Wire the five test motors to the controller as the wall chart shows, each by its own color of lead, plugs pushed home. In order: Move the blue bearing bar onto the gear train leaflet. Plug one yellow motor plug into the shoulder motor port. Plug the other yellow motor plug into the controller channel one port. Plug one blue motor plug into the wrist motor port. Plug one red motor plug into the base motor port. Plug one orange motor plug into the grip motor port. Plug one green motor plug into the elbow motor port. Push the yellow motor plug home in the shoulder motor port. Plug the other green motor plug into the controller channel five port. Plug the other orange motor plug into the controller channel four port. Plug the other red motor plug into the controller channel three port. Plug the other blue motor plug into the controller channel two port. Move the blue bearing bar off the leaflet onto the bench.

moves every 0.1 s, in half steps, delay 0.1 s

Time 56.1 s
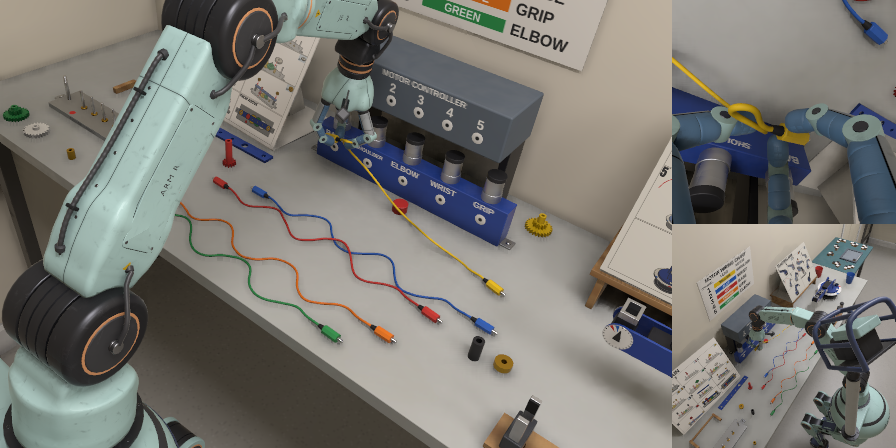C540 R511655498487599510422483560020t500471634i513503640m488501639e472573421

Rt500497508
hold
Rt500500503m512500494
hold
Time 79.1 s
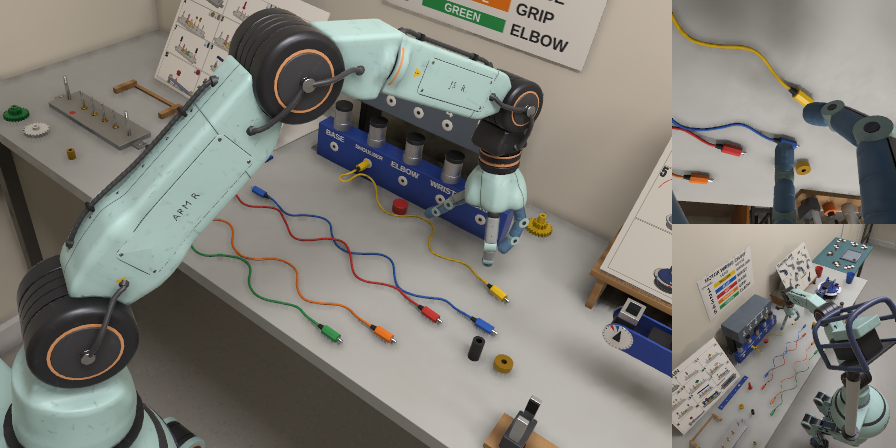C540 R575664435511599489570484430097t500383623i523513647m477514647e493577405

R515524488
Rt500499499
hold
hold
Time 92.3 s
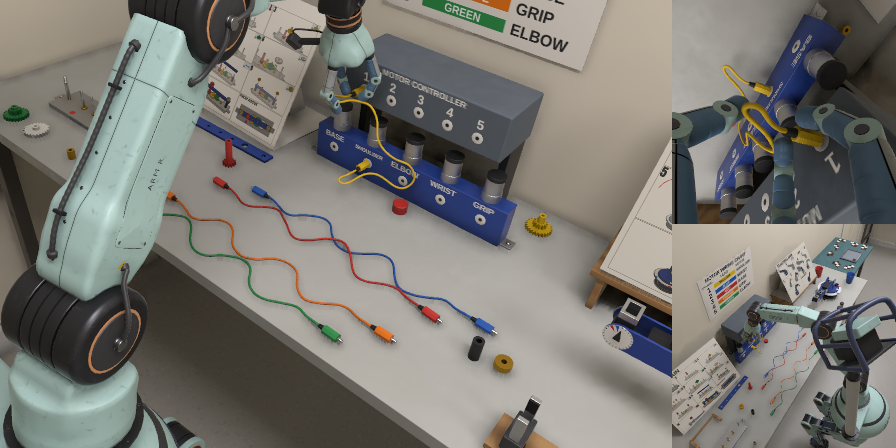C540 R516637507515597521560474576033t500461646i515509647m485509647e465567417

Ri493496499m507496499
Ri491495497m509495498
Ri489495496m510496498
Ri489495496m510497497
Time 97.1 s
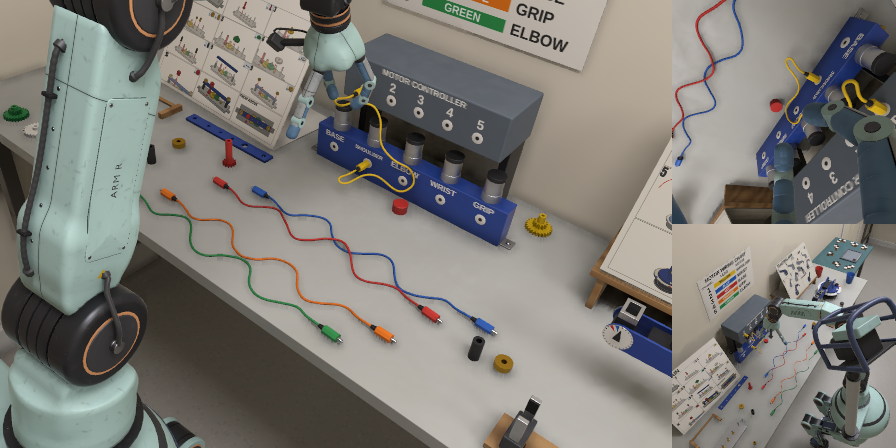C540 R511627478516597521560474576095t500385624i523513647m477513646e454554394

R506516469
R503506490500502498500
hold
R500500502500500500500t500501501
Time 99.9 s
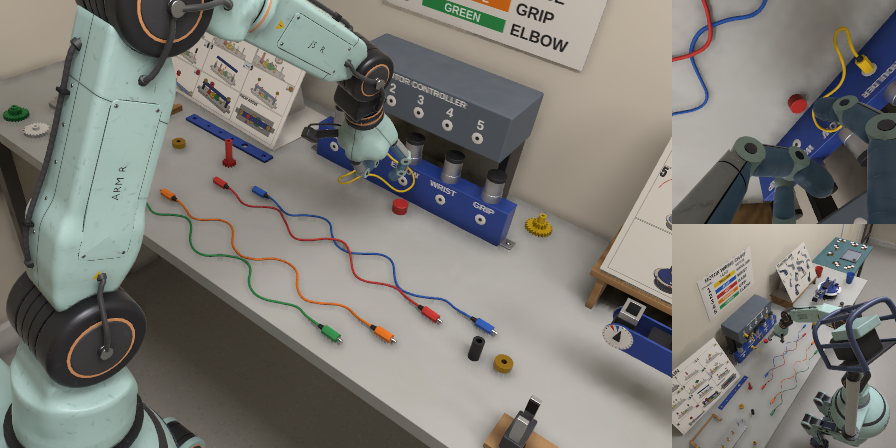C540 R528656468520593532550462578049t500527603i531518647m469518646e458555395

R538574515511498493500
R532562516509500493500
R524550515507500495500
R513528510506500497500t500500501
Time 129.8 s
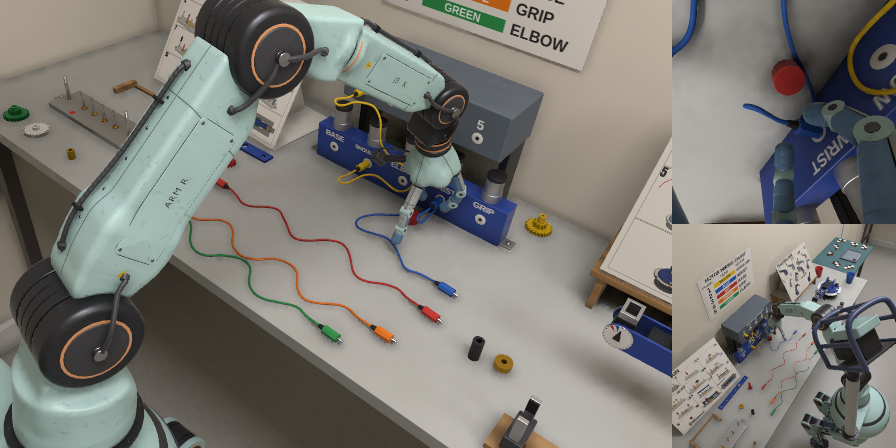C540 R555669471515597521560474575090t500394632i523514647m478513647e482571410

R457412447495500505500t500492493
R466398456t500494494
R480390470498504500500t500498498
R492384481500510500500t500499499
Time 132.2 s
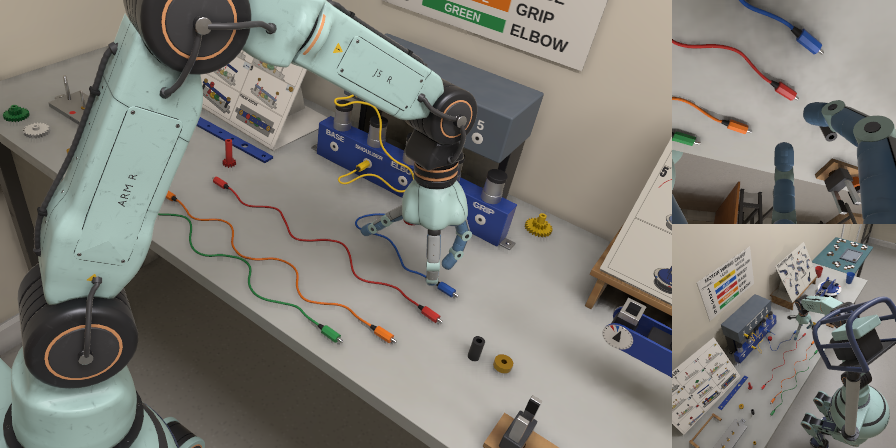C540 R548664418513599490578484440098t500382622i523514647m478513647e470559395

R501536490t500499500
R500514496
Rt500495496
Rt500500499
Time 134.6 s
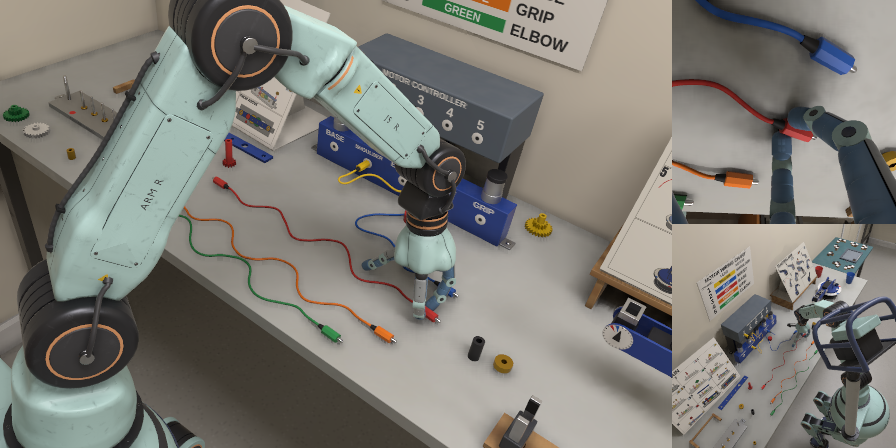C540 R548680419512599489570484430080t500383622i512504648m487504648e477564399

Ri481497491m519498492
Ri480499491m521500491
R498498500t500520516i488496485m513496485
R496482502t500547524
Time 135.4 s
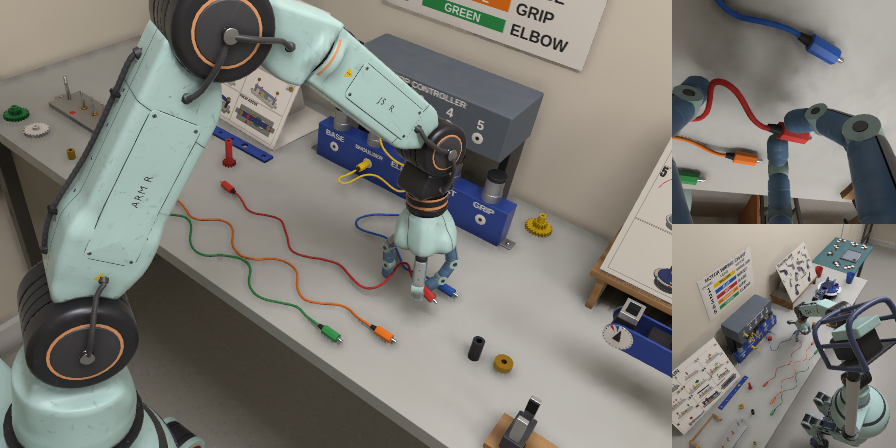C540 R547670420512599489570484431046t500432646i513502640m488501640e473561397

R491440509t500516500
R493450507t500512500
R495462505t500512495i488499493
R497472504t500512492
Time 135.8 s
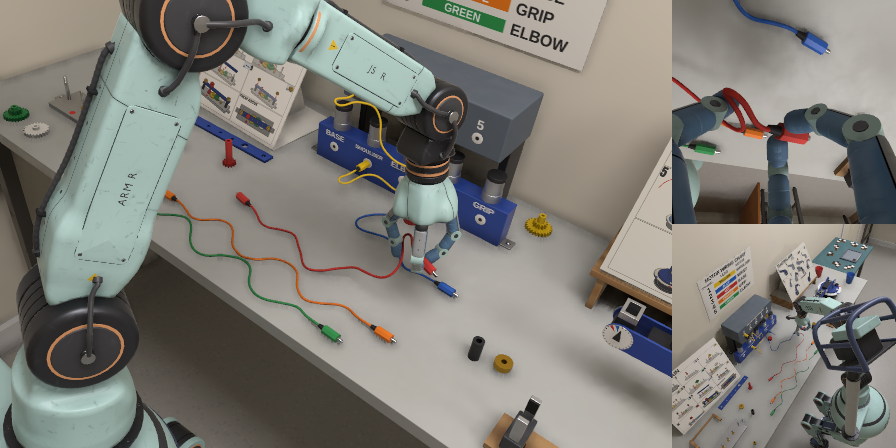C540 R545658422512599489570484431032t500453646i512502640m487501639e467558395

R498482502t500512489
Rt500513490i489498493
R500498500i489498493
Rm511500494
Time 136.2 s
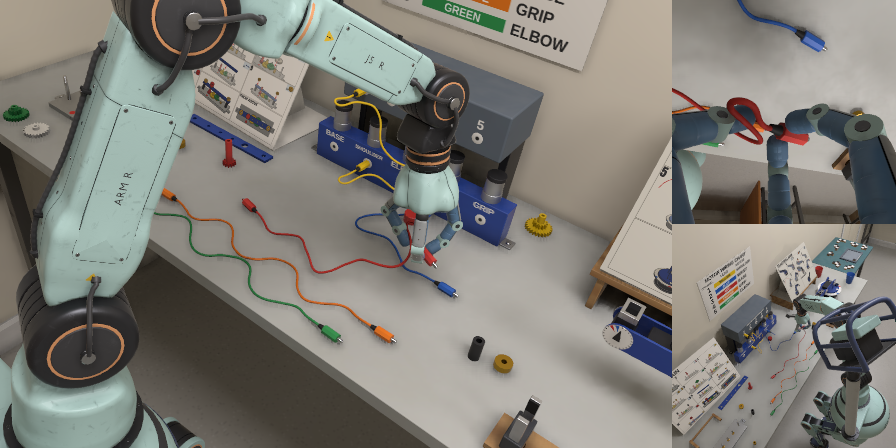C540 R545655422511599489570484431022t500469634i513503639m488501639e466557394

Rt500503499i489498494
Rt500501503
Rt500499506
Rt500499504
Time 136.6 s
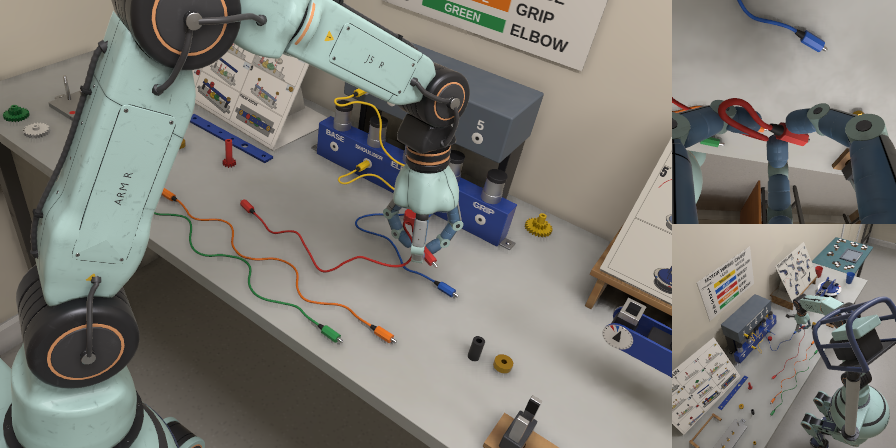C540 R545655422511599489570484431020t500472635i513503639m488500638e466557394

Rt500500502
hold
hold
Rt500500501
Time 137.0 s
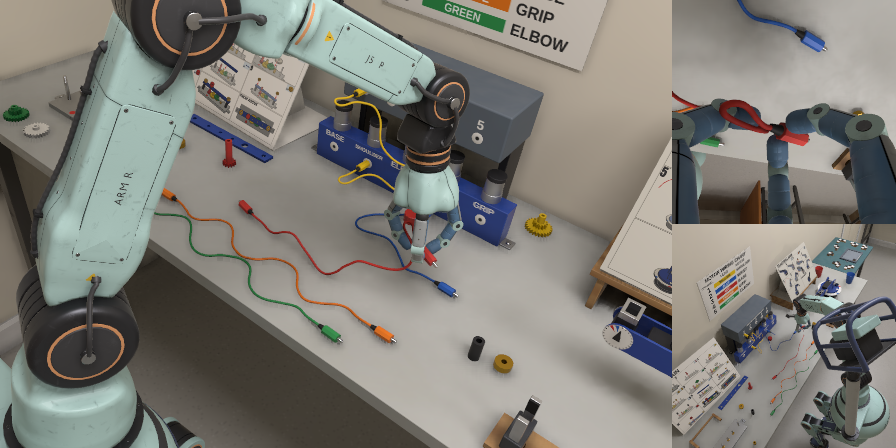C540 R545655422511599489570484431020t500471638i513503639m488500638e466557394

hold
hold
hold
hold
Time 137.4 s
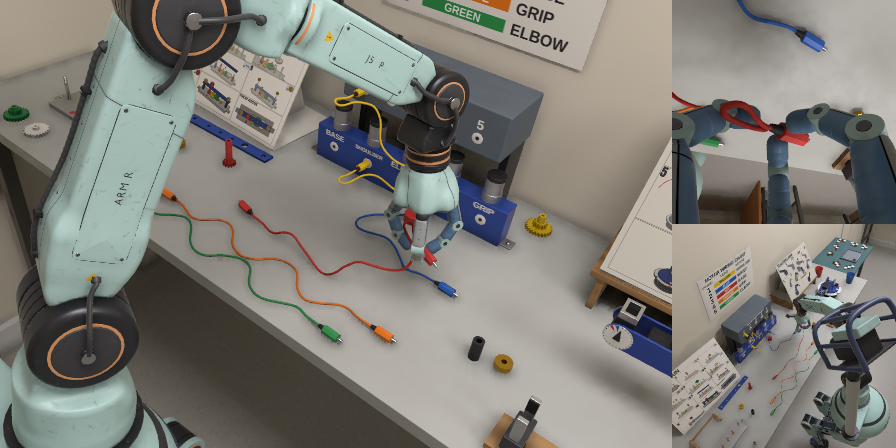C540 R545655422511599489570484431021t500470639i513503639m488500638e466557394

hold
hold
hold
hold
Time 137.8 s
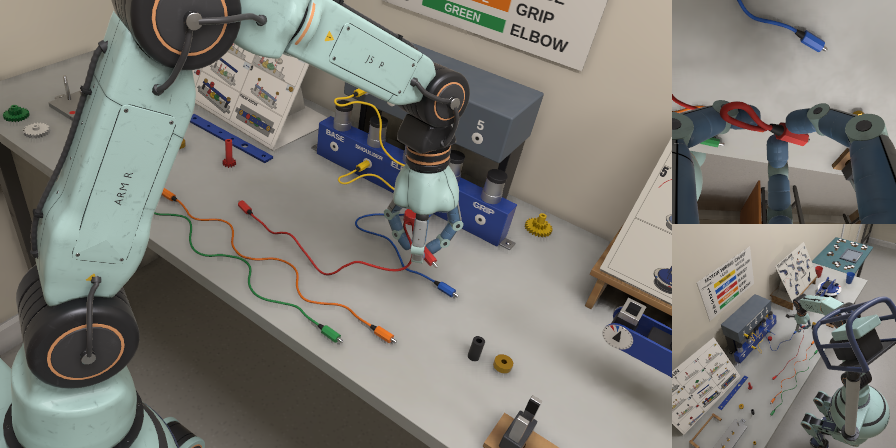C540 R545655422511599489570484431021t500470639i513503639m488500638e466557394

hold
R484498516498490496500
R464496533493480493500
R440496552491468489500
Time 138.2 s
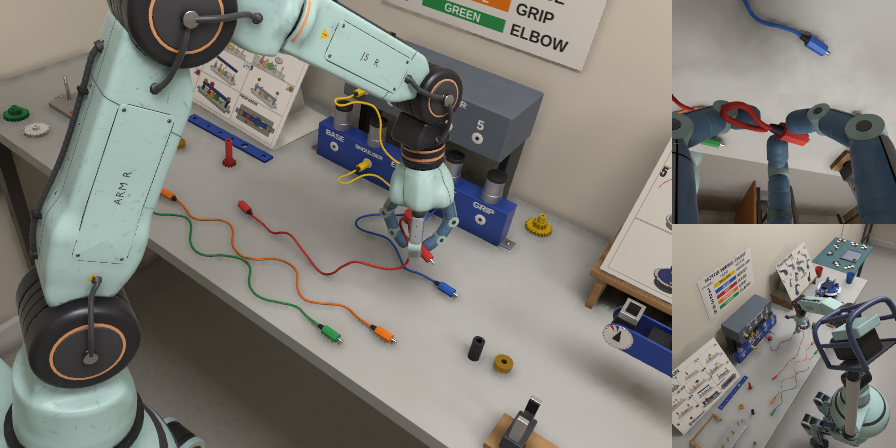C540 R542655424514598488573482435021t500470639i513503639m488500638e464556394

R423496566490458485500
R414494573490452483500
R413494575492452483500
R413496575494452483500
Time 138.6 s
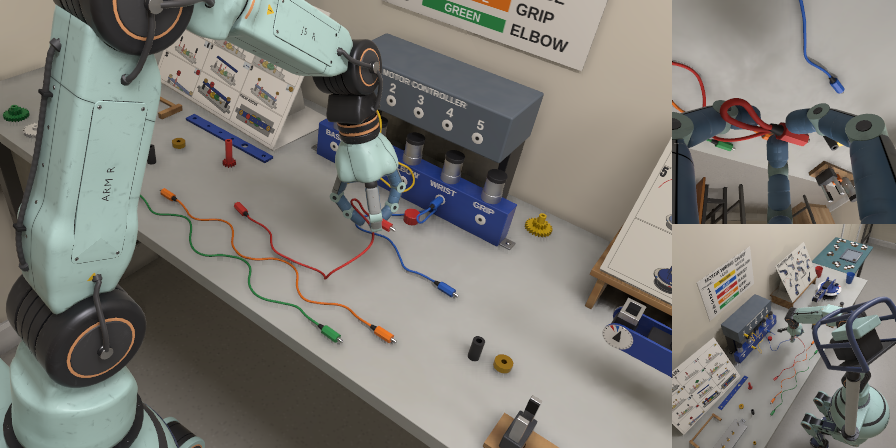C540 R526653439530595487587467463021t500471639i513503639m488500638e454553392

R413496575496450482500
R413498579498450486500
R419502580499450492500
R423506582500450496500
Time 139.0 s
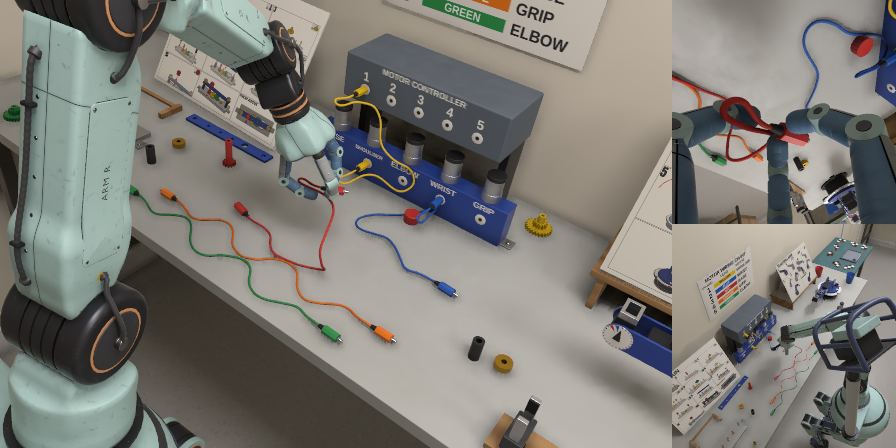C540 R507653456545590498589455497021t500471639i513503639m488500638e449551388

R426508586502450500500
R430508587502450502500
R443510590500448502500
R479514587500448502500
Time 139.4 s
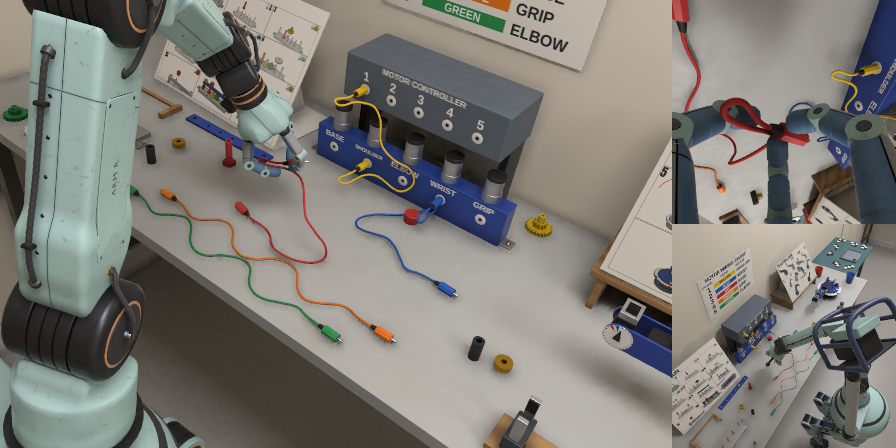C540 R490654475543589515583454531021t500470639i513503639m488500638e449552391

R519518586500446502500
R554520580500448502500
R573520572500454502500
R569516554502464500500
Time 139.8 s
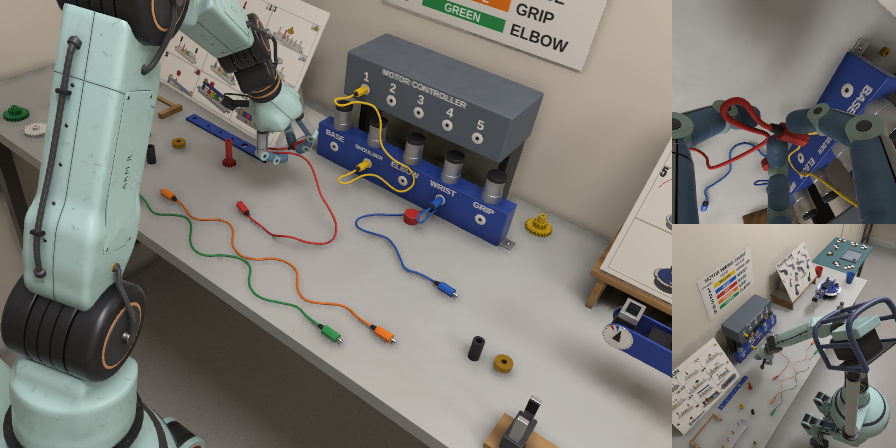C540 R495658494533589530565455561021t500470639i513503639m488500638e452556401

R553510538502474500500
R530504518502486500500
hold
hold
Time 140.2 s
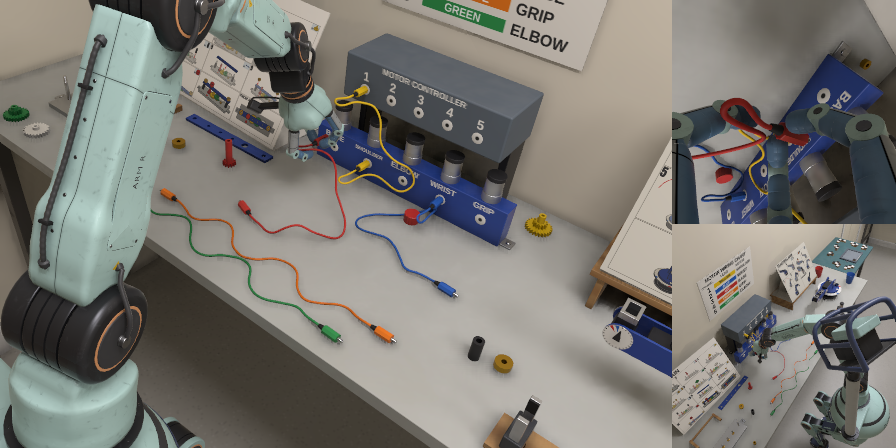C540 R504660501528589536555455571021t500470639i513503639m488500638e458560408

hold
hold
hold
R500500500
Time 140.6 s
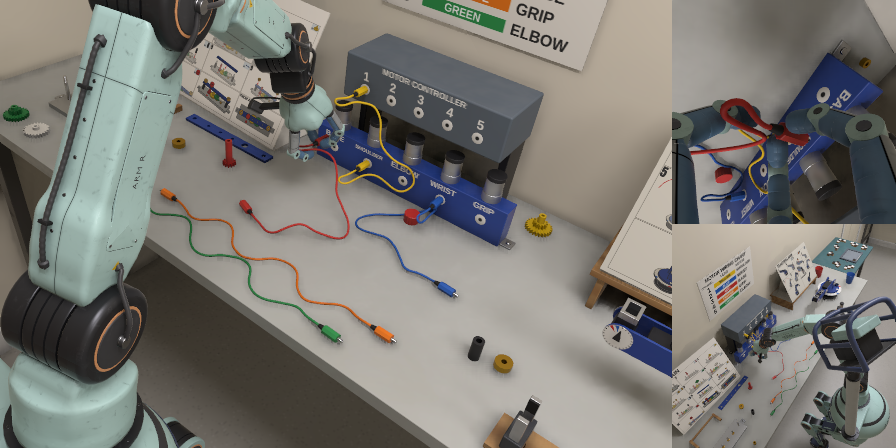C540 R504660501528589536555455570021t500470639i513503639m488500638e458560408

hold
hold
hold
hold
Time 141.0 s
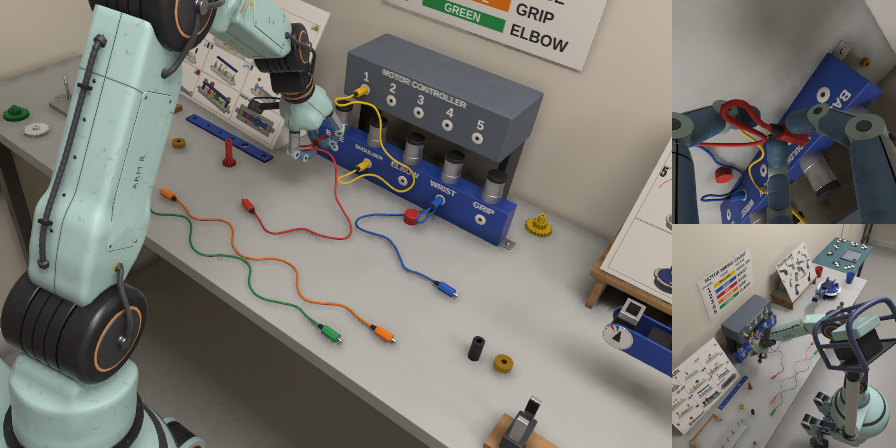C540 R504660501528589536555454570021t500470639i513503639m488500638e458560408

hold
R497518506498496500500
R494538513498492502500
R493554523497488504500
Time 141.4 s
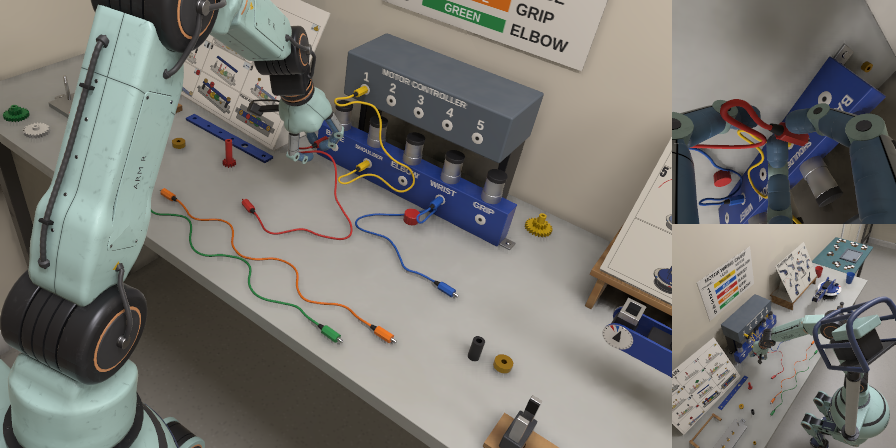C540 R503663502527589536553455572021t500470639i513503639m488500638e458560409

R497560529497484504500
R506548532496486502500
R514526533496488502500
R518510530498492502500
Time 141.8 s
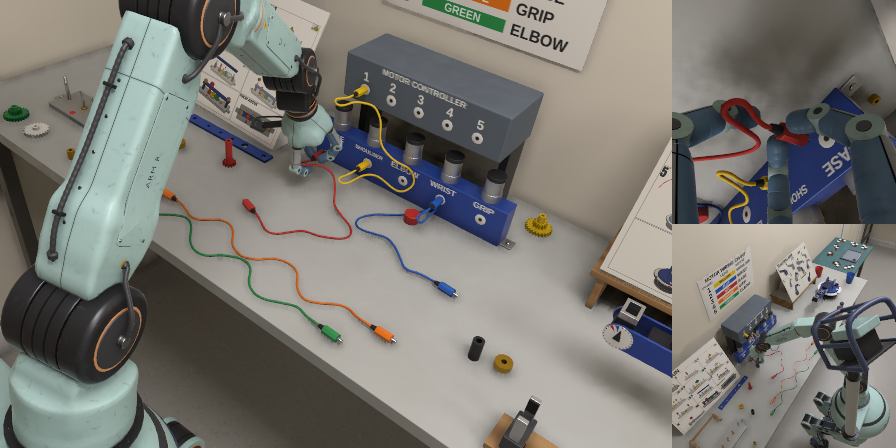C540 R503674508521591535547459578021t500470639i513503639m488500638e462566418

R519504524500494502500
R512502513
hold
hold
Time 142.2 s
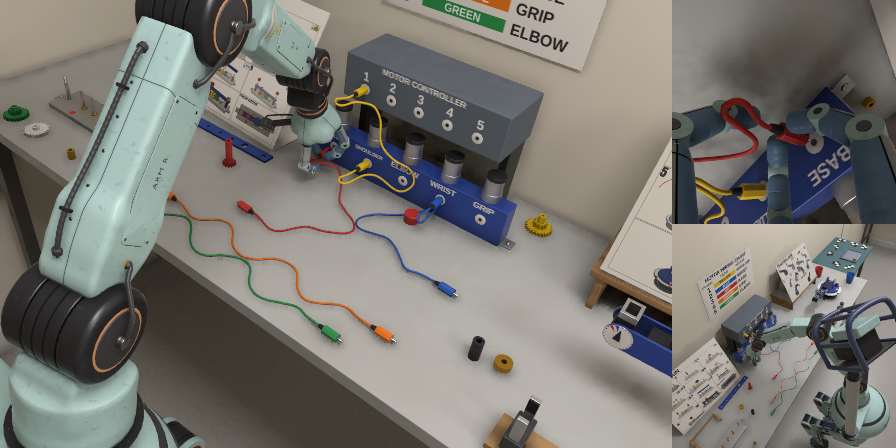C540 R506675513518592536545460580021t500470639i513503639m488500638e465570422

hold
R502498504498500500500
R505498507
R505500509
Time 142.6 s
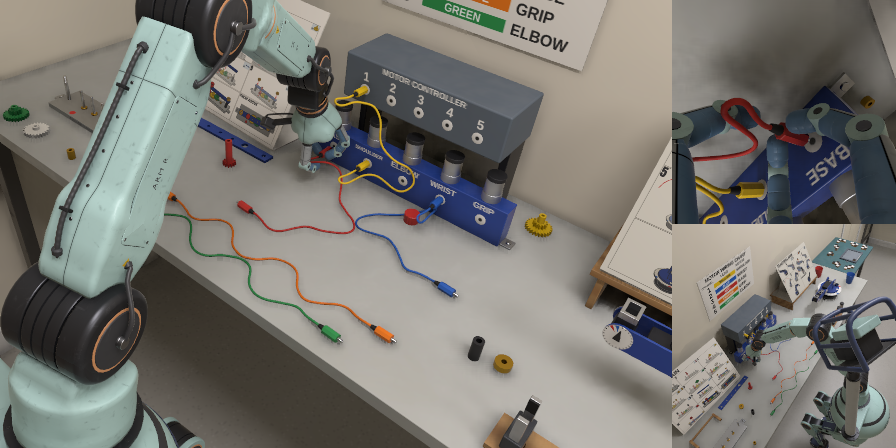C540 R507674513518592535545460580021t500470639i513503639m488500638e465570422

R507500509
R507500509
R509500511
R510500513
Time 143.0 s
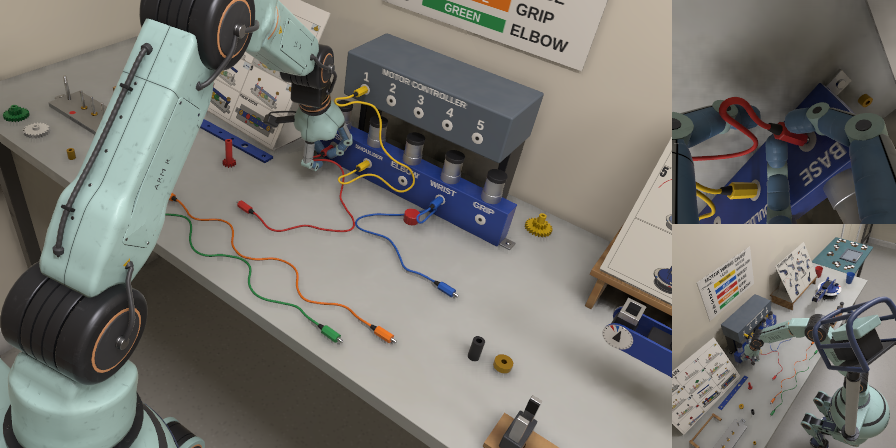C540 R508674515518592535545461580021t500470639i514502639m488499637e465572424

R512502513
R510502513
R510502513
R502500504
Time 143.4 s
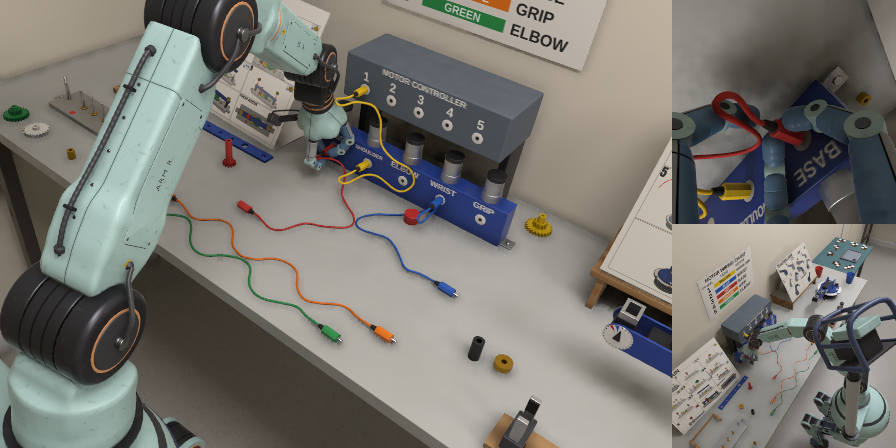C540 R509675517518592535545461580021t500470639i515499638m490495635e466573425

R497498494
hold
R498500498
hold
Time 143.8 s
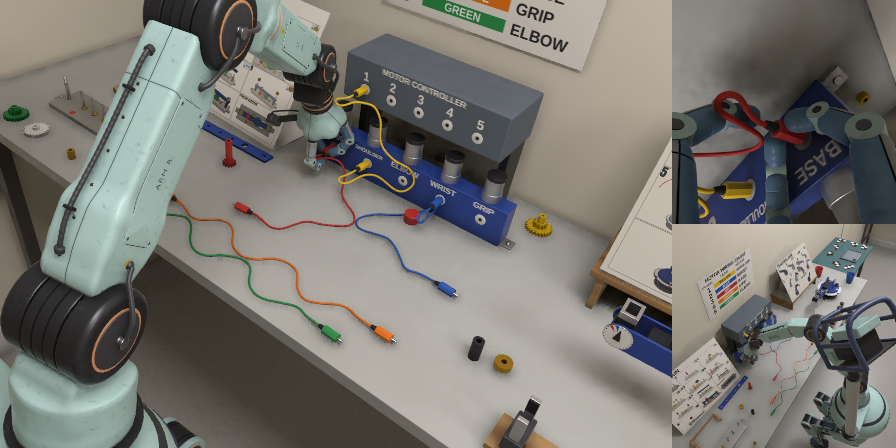C540 R509674516518592535545460580020t500470639i514502639m489498636e466573425

hold
Ri505503498m492504502
Ri507507499m490509504
Ri506508500m490512505
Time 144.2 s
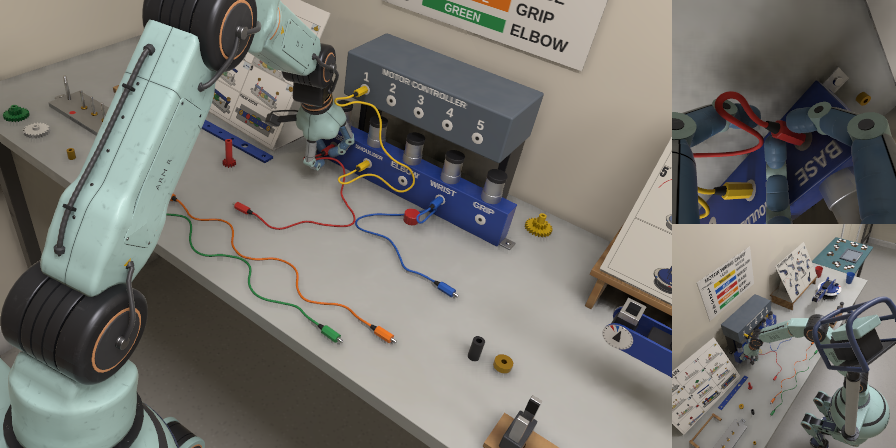C540 R509674516518592535545460580023t500471639i516503638m486500637e466573425

Ri509509504m489510505
Ri503503504m493509505
Ri501500504m494509505
Rt500499501i498498502m496510505
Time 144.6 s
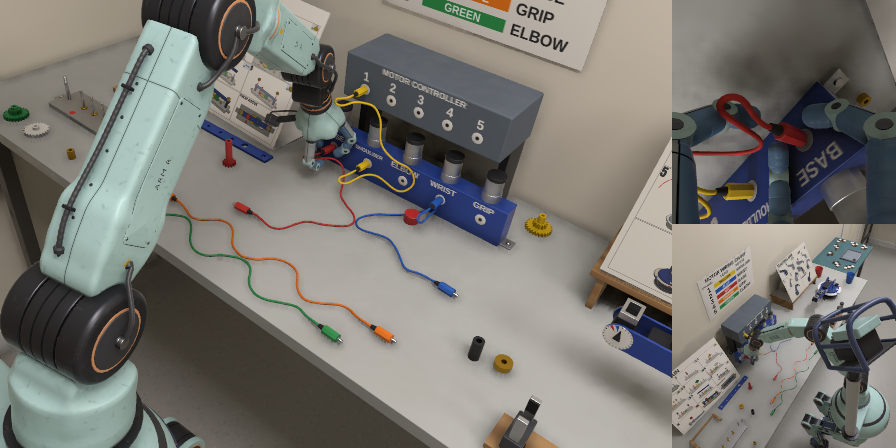C540 R508674516518592535545460580035t500471639i523512641m479506642e466572425

Rt500498502m496511504
R504500503t500495505m496511504
Rt500491506i499499500m497511502
Rm497511501
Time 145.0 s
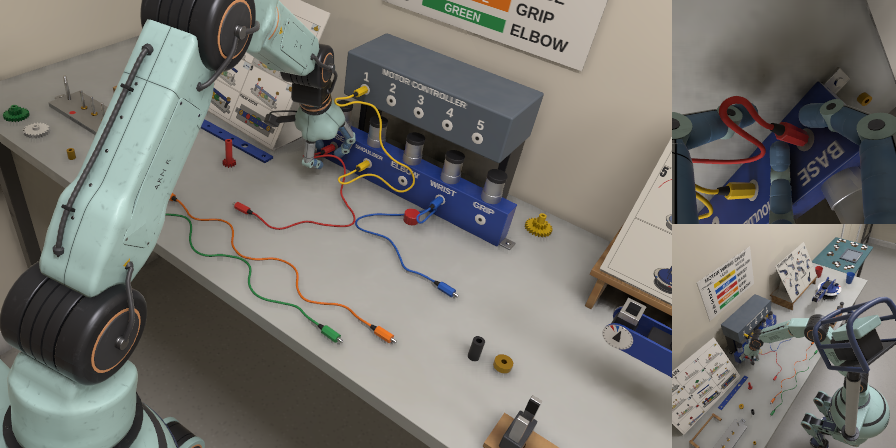C540 R508674515519592535545460580037t500467643i521510643m479508644e466572424

Rm497510500
Rm497510500
R500498502496502502500m496510499
R496496497493508505500m495510500
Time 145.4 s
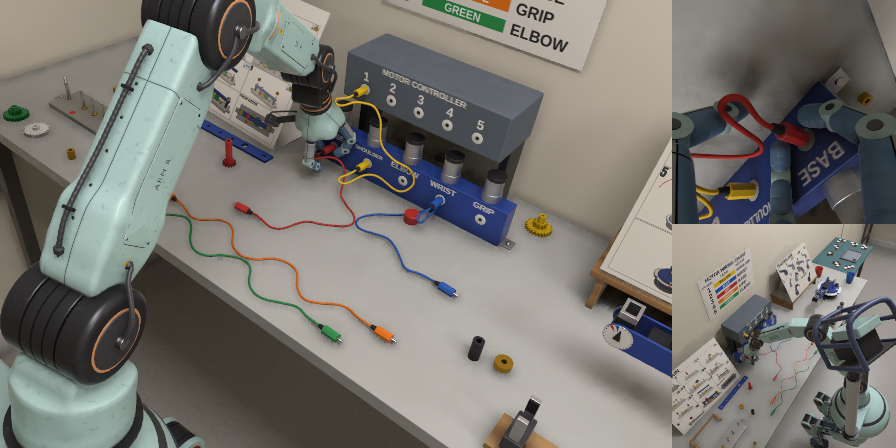C540 R508675515519592535546461580040t500461647i521509643m480508642e466572424

R489492493489514505500m494509502
R487490490487516508500m495504503
R484492488487516508500m499496503
R486494488489514505500i499500502m505494502
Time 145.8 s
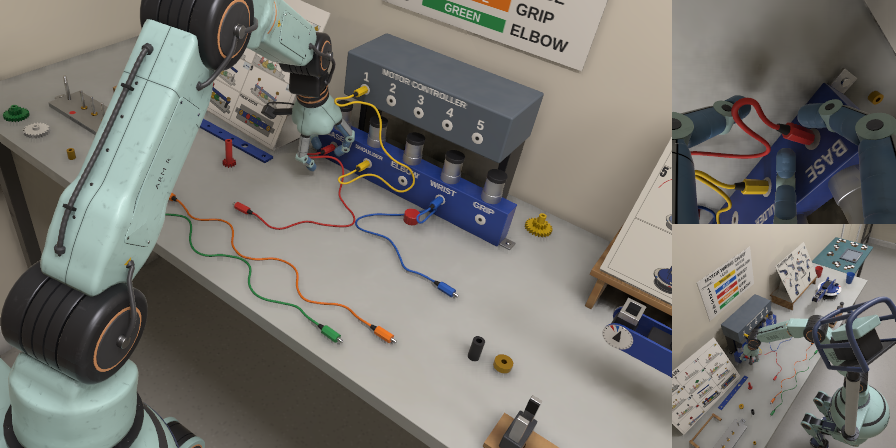C540 R506673513517595525556470577046t500461647i521509643m474516644e465573425

R493496493494508503500i498501503m507495501
R498500498m506497501
Ri498501502
hold
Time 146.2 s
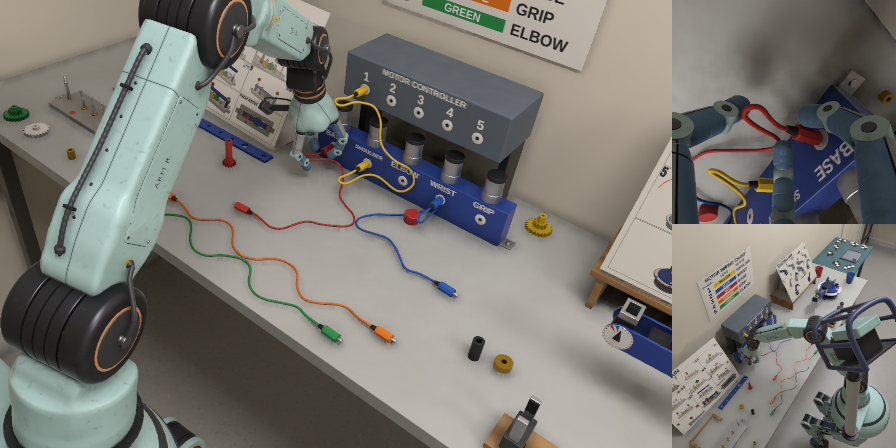C540 R504672512517596521560474575040t500461647i519510646m480511646e464573426

Ri494497501m505498501
Ri493496501m508496501
Ri493496501
Ri492495499m509495499
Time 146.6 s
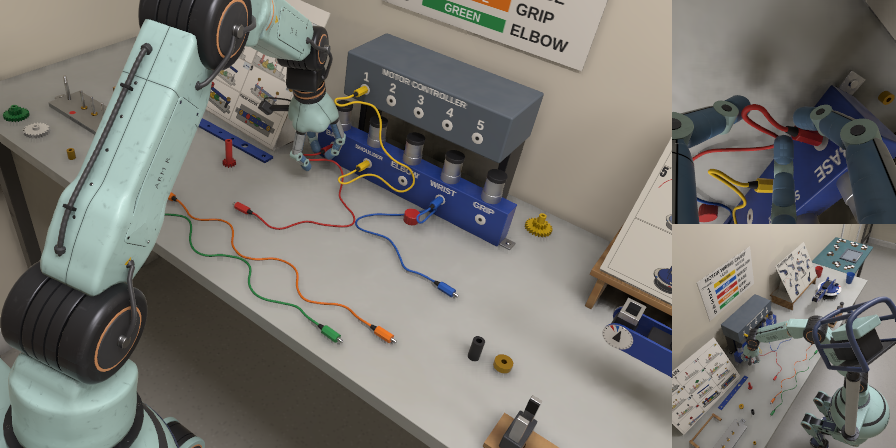C540 R504673512516596521560474575032t500461647i514508647m486508648e464573426

hold
Ri494497498
Ri491496497m507497498
Ri489495496m509497497
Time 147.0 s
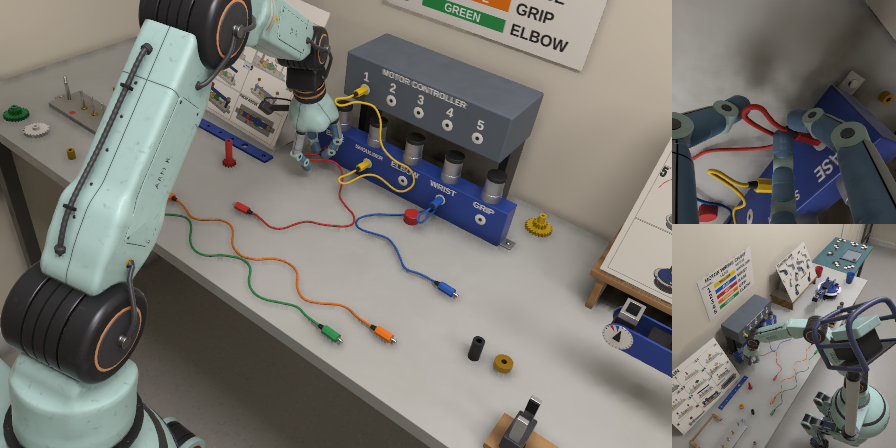C540 R504672512517596521560474575025t500461647i510505648m490505648e464573426

Ri488495496m511496496
Ri486495494m514496494
Ri485495492m515497492
hold
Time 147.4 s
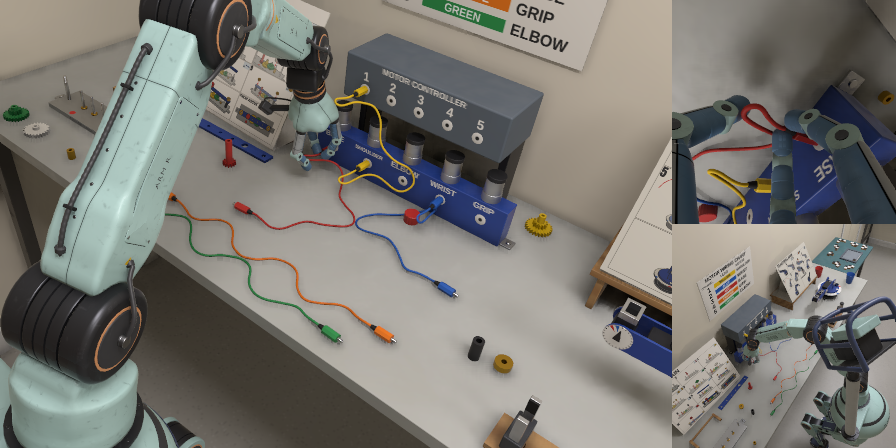C540 R504673512517596521560474575023t500461647i509504648m491504648e464573426

hold
R504500501
R509502505498500502500
R513502510
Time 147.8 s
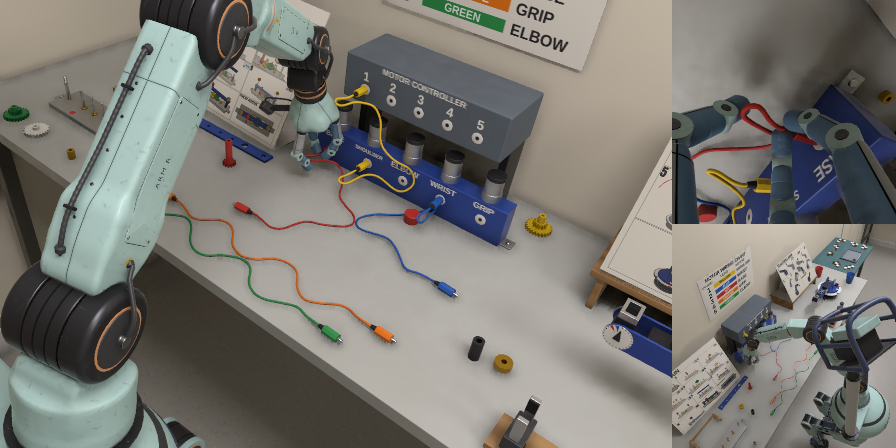C540 R505673512516597520560474576023t500461647i509503648m491502647e465573426

R516502514
R516500518i498505500m503505500
R517500522i496512500m504511501
R514500518i497514500m504513501
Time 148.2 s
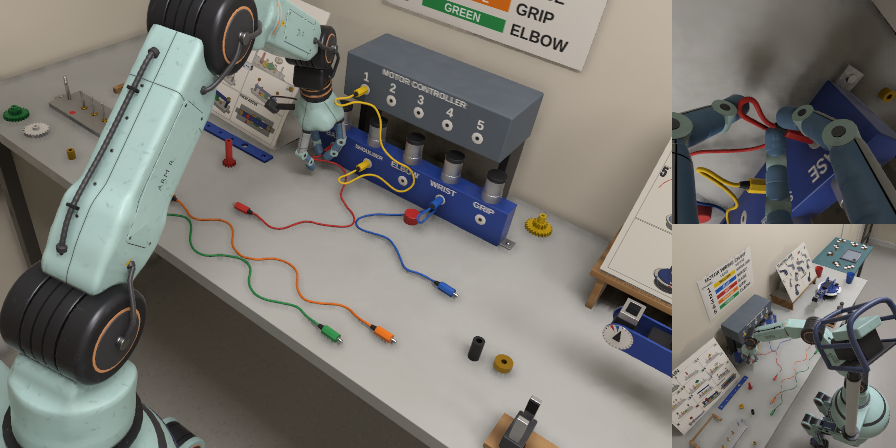C540 R507673514515597519560476576025t500460647i510496646m490497646e466576428

R507500509i497514500m503514501
R498498498i498514501m501515502
R489498489i498514502m500516503
R491498491
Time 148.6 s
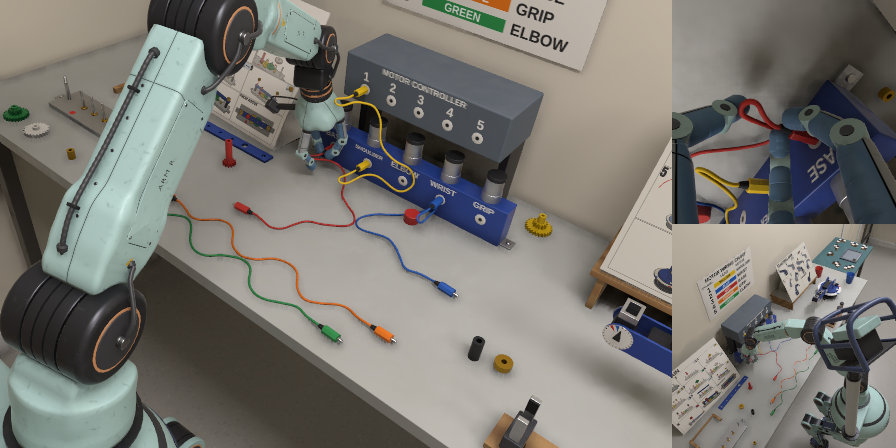C540 R506673513515597519560475576024t500460647i511503646m491503646e466576428

Ri495499500m503499500
Ri492494498m506494498
Ri492493498m508491496
R500498500t500491500i502501500m499499499
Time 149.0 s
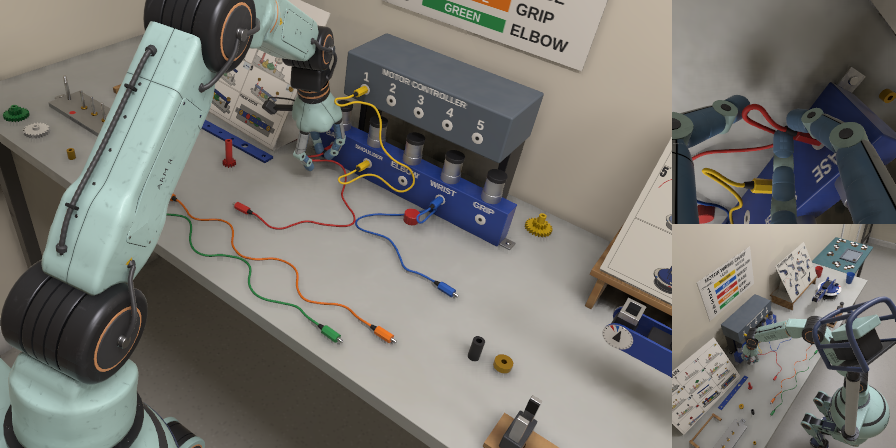C540 R506673513516597520560475576024t500460647i510504648m491504648e465574427

Rt500477500i507505500m493505500
Rt500481501i506507500m494507500
Rt500477497i506507499m494507499
Rt500475494i507505499m492506500
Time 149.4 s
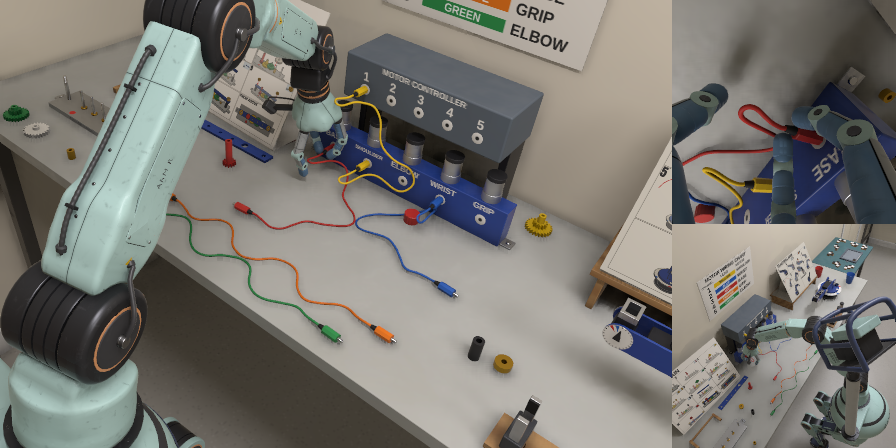C540 R506673512516597520560475576047t500440647i515509648m486508647e465574427

Rt500475492i507503499m492504500
Rt500482494
Rt500488496
Rt500492497
